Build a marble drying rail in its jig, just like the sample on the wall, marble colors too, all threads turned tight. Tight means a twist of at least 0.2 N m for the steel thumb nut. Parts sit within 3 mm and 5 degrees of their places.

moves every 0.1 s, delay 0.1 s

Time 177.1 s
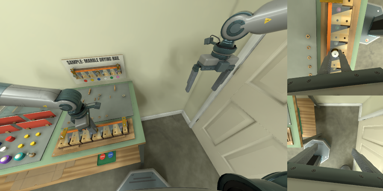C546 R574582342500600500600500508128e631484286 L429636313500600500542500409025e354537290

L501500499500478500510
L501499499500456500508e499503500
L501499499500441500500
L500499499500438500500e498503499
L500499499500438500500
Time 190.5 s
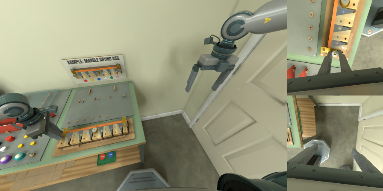C546 R574581342500600500600500508128e631484286 L387633303499600500552500415024e335550238

L500506499
hold
hold
hold
L500500499500523500500
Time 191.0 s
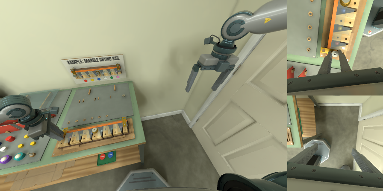C546 R574581342500600500600500508128e631484286 L387635303499600500552500415024e335550239

L500501499500546500500
L500501499500561500500
L501501500500564500500
L501501500500565500500
L501501500500566500500
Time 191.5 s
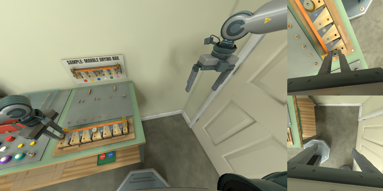C546 R574581342500600500600500508128e631484286 L387635304499600500469500405023e335551239

L501501500500566500500e500498503
L501501500500566500500
L501501500500566500500
L501501500500566500500
L501501499500566500500
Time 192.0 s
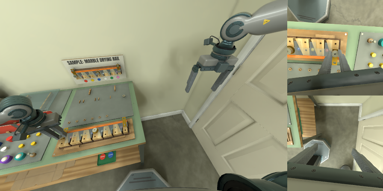C546 R574582342500600500600500508128e631484287 L387635304499600500401500489023e335551239

L501501499500566500500
Re499500500 L501501499500565500500e500497503
L501501499500565500500
L501500499500566500500
L501500499500567500500
